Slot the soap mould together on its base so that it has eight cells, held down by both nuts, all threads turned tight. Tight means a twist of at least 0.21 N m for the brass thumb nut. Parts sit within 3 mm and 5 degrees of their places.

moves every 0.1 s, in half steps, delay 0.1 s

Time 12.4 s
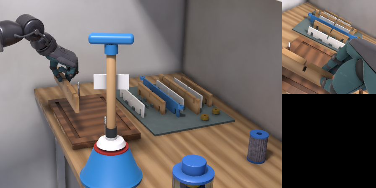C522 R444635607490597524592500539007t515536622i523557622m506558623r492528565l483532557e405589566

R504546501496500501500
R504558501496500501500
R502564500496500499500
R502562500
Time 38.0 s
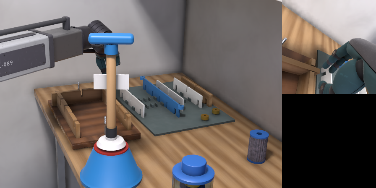C522 R479646644514599509504490599025t514528622i524567623m506568623r491531578l481533570e459598593

R571500510504536513500
R569500509504536513500
R569498509506534513500
R569500509506534513500
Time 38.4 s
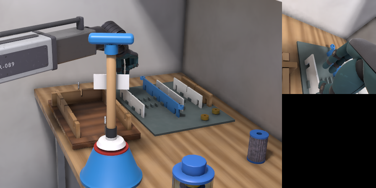C522 R492646646508599509527489596025t514528622i524567623m506568623r491531578l481533570e466598595

R569500509504536513500
R569500509504536513500
R571498510507534511500
R573498510507534511500
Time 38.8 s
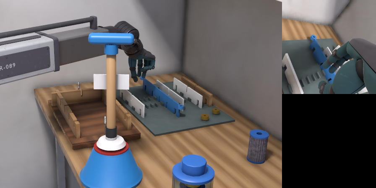C522 R508646648500599513554490583025t514528622i524567623m506568623r491531578l481533570e479599600

R576500508504536513500
R578500508504536513500
R579498511504536513500
R583498511504534513500
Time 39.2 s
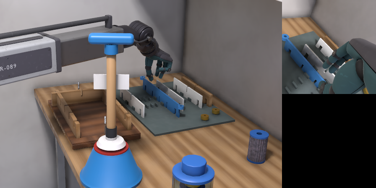C522 R521646650495599516572493569025t514528622i524567623m506568623r491531578l481533570e487598603

R587500512505534511500
R587500512505532511500
R573498510505524509500
R554498505503516505500
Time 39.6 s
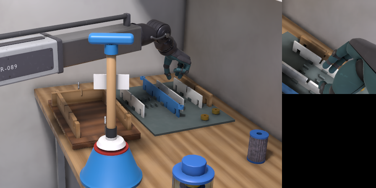C522 R538646653490597521587498550025t514528622i524567623m506568623r491531578l481533570e502598609

R528498502
R510500499500504500500
hold
hold
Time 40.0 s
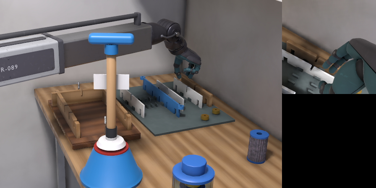C522 R546646654489597523590500543025t514528622i524567623m506568623r491531578l481533570e508598611

hold
hold
B504501500
B516505500
B531510500
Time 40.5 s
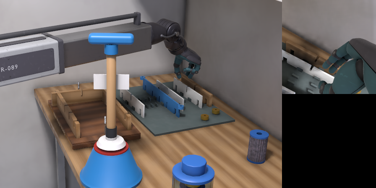C522 R547645655490597523591499543025t514528622i524567623m506568623r491531578l481533570e509598613

B540514500
B540514500
B531510500
B516505500
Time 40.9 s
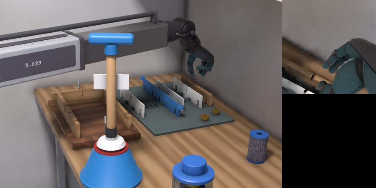C522 R560646665489597523590500543025t514528622i524567623m506568623r491531578l481533570e520598621

hold
hold
hold
hold
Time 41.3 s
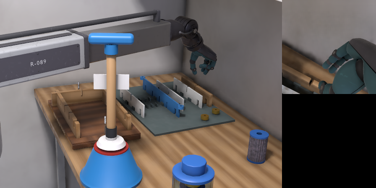C522 R561645666490597523590500543025t514528622i524567623m506568623r491531578l481533570e523598623

hold
hold
hold
R500510498
R503522496
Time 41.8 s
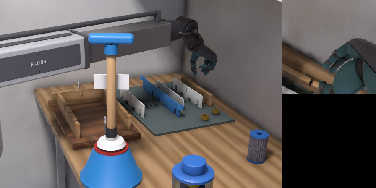C522 R561646666490597523590500543025t514528622i524567623m506568623r491531578l481533570e523598623

R503538496
R503548496
R500552498
R500552498
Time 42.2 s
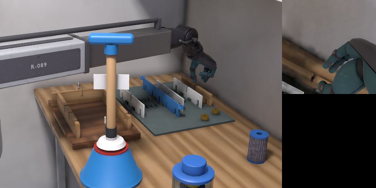C522 R562654666490597523590500543025t514528622i524567623m506568623r491531578l481533570e523604623

R500542498
R502530498
R500516498
hold
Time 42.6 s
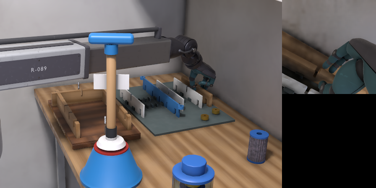C522 R561663666489597523590500543025t514528622i524567623m506568623r491531578l481533570e523612623

hold
Rt501503500i500499500m500496500
Rt501505500i500497500m500495500
Rm500495500
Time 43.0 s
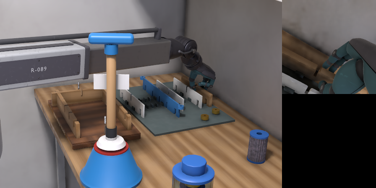C522 R561663666490597523591500543022t515529622i524567623m506566623r491531578l481533570e523612623

Rt500504500i500497500m500494500
Rt500504500i500497500m500495500
Ri500497500m500494500
Rt500503501i500497500m500496500
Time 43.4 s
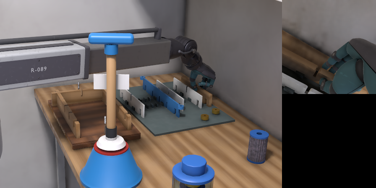C522 R561663666490597523591500543012t515534622i524563623m506560623r491531578l481533570e523612623

Rt500499500i500497499m500499499
Ri500496499
hold
Ri499500500
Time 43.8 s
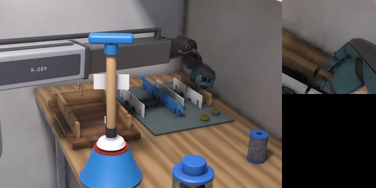C522 R561663666490597523590500543011t515533622i524559622m506559623r491531578l481533570e523612623

Rt500502500i499505501
Rt501509497i499502500m500496498r500500498l501499499
Rt501515495i499497499m499493497r501499496l501499497
Rt502518493i499493498m499490496l502499496
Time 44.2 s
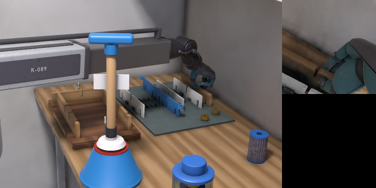C522 R561663666490597523591500543010t515536621i523561622m506559623r491531578l482532570e523612623

Rt501515494r500499496l502500496
R502488498m500489495r500499496l502500496
R502470498r500499496l501499496
R500444498502502502500r500499496l501499496
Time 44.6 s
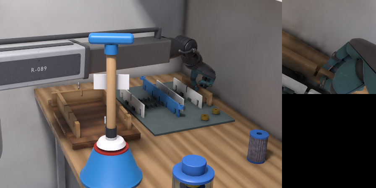C522 R562661666490597523590500543007t515537621i523560622m506559623r492530573l483532564e523612623

R497416495502506502500r500499496l500499496
R484408484500514500500r500499496l501500496
R460418466500526500500r500499496l500500497
R440442451500534500500r500499496l500500498
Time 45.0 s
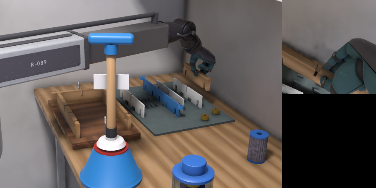C522 R558644663491597525594500533007t516537621i523560622m507559623r492528568l484531559e517596621

R431464444500538500500
R431484444500540500500r500500497l500500499
R433494446500540500500
R437498447500540500500
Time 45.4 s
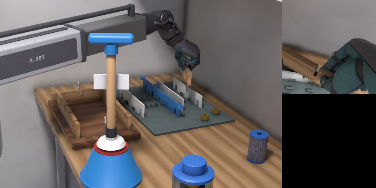C522 R544638652499596526600500506007t516537621i523560622m507559623r492528566l483531557e498592616

R438500451500540500500
R440500451500540502500r500501498
R440502453498538502500
R442502454498538502500
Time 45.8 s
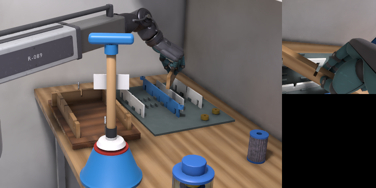C522 R531638642506596526598500478007t516537621i523560622m507559623r492528565l483531557e483592613

R442502454500540500500
R444502454500540500500
R444502454500538502500
R442502454500540502500
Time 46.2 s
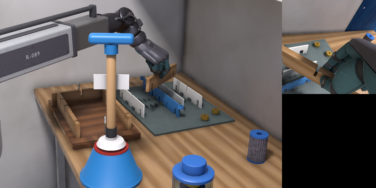C522 R519638633513596523588500452007t516537621i523560622m507559623r492529564l483531557e470592611

R440500453498540502500
R440502453498540502500
R438502451500538502500
R436502449500538502500
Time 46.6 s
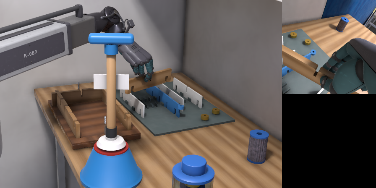C522 R508638624518596519573500432007t516537621i523560622m507559623r492529564l483531557e462592610

R433502446500540502500
R431502444498540502500
R427502442498538502500
R433502446500532502500
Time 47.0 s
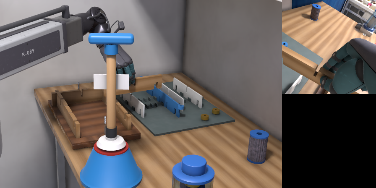C522 R494638613523596514552500414007t516537621i523560622m507559623r492529564l483531557e452592607

R445502456500524502500
R467502473500514502500
R487502488
Rt500513495r499500498
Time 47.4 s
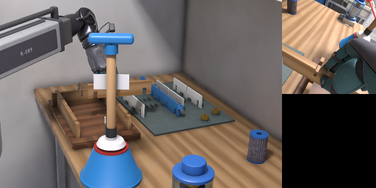C522 R483638605525596511538500408007t516537621i523560622m507558623r492529564l483531557e444592602

hold
hold
hold
hold
B494494500
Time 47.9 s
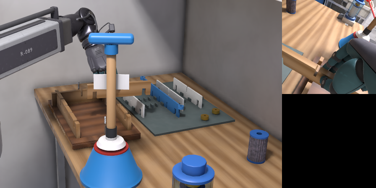C522 R483638605524597510538500408007t516537621i523560622m507558623r492528564l483531556e445592603

B483483500
R499496494500500500500 B472472500
B466466500
R499498496 B466466500
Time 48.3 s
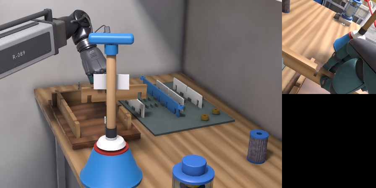C522 R477638593524597510538500408007t516537621i523560622m507558623r492528564l483531556e439592590

B470470500
B479479500
hold
hold
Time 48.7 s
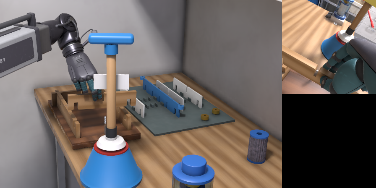C522 R472638581524597510539500408007t516537621i523560622m507558623r492528564l483531556e433592579

hold
hold
hold
hold
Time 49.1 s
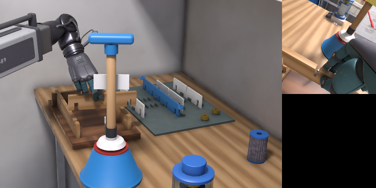C522 R472639582524597510539500408007t516537621i523560622m507558623r492528564l483531556e433592579

hold
R502502498
R500510500498496498500t499513495m498489495
R496520499497492494500
R496534499497490492500
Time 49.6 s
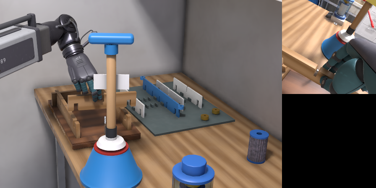C522 R472639582524596510539499408007t516537621i523560622m507558623r492528564l483531556e433593579

R498544500497492494500
R500550500499496496500
R500548500
R502540498
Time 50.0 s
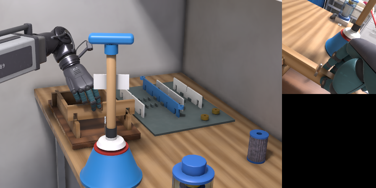C522 R471648582529595509544495410007t515537621i523560622m505558622r492528564l483531556e429602578

R502530498
hold
R502508500t499514495m501491496
hold
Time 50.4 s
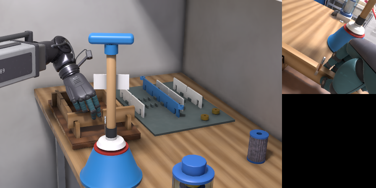C522 R471654582529595509544495410007t515537621i523560622m505557622r492528564l483531556e429606578

hold
R502496498500496502500
R502490498500492502500
R502494498
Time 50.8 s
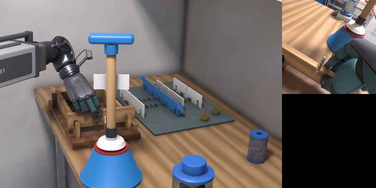C522 R471654582529595509545495411007t515536622i523560622m507558622r492528564l483531556e429606578

R502502498
R502508498
R502508498
hold
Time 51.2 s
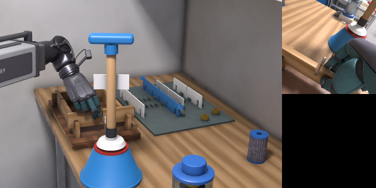C522 R471654582528595510547495412007t515536622i523560622m507558622r492528564l483531556e429606577

hold
hold
R502504500
R502512500
R502518500
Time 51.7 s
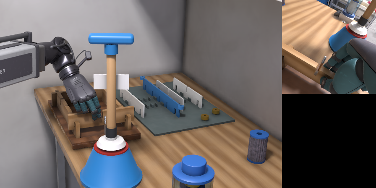C522 R471655582528595510547495412007t515536622i523560622m507558622r492528564l483531556e428607577

R502522498
R502520498
R502516498500500498500t499511496i500496499m499493497r500500499
R502508500t500504499i500499500m500498499
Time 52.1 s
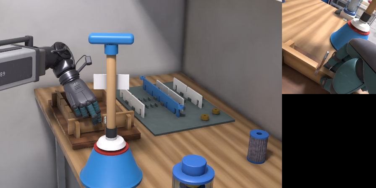C522 R471659582528595510547495412007t515536622i523560622m507558622r492528564l483531556e429610577

Rt500499500i500501500m500501500r499500500
Rr499500500
Rt500499500i500501500m500501500r500500499
Rt500499500i500501500r500500499
